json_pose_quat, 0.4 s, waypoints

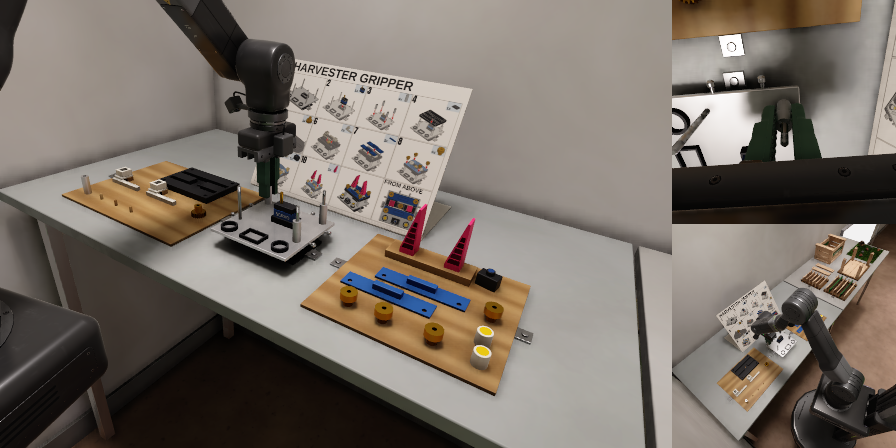R 562 -146 62, 0 0 -100, 98 -22 0, 13. Base. Camera -116 -477 399, 85 24 -47, 31 -95 7
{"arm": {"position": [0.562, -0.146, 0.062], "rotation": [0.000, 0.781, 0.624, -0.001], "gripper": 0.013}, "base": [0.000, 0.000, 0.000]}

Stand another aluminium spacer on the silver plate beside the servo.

{"arm": {"position": [0.563, -0.145, 0.060], "rotation": [0.001, 0.781, 0.624, -0.002], "gripper": 0.024}}
